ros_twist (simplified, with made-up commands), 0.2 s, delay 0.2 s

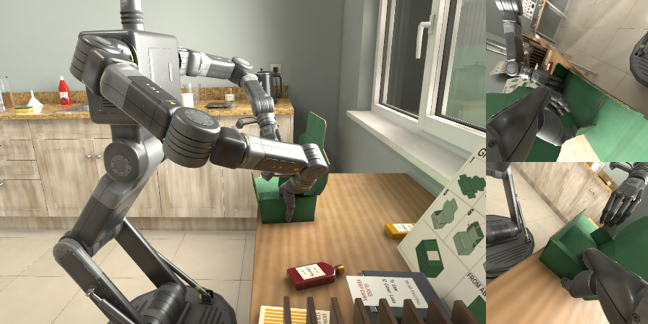R 453 -77 779, -1 0 -100, -40 91 0, 3, tips 16 46 122, 20 65 125, 3 63 124, -12 60 121, -28 87 110. L 393 154 863, 39 2 -92, -1 100 2, 29, tips 15 -25 124, 21 -68 126, 4 -69 125, -12 -69 121, -27 -72 109. Base. Camera 524 -955 1216, -21 93 -29, 98 21 -3

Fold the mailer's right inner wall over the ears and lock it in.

right_twist: {linear: {x: 0.000, y: 0.000, z: 0.000}, angular: {x: 0.00, y: 0.00, z: 0.00}}
right_gripper: {position: 0.000}
right_thumb: {thumb_x: -0.007, thumb_y: -0.033, thumb_z: 0.027}
right_index: {index_x: 0.005, index_y: 0.022, index_z: 0.012}
right_middle: {middle_x: -0.001, middle_y: 0.009, middle_z: 0.006}
right_ring: {ring_x: 0.002, ring_y: 0.007, ring_z: 0.005}
right_little: {little_x: 0.000, little_y: 0.000, little_z: 0.000}
left_twist: {linear: {x: 0.059, y: 0.037, z: -0.086}, angular: {x: -0.04, y: 0.02, z: -0.33}}
left_gripper: {position: 0.029}
left_thumb: {thumb_x: 0.000, thumb_y: 0.000, thumb_z: 0.000}
left_index: {index_x: 0.000, index_y: 0.000, index_z: 0.000}
left_middle: {middle_x: 0.000, middle_y: 0.000, middle_z: 0.000}
left_ring: {ring_x: 0.000, ring_y: 0.000, ring_z: 0.000}
left_little: {little_x: 0.000, little_y: 0.000, little_z: 0.000}
cmd_vel: {linear: {x: 0.000, y: 0.000}, angular: {z: 0.00}}
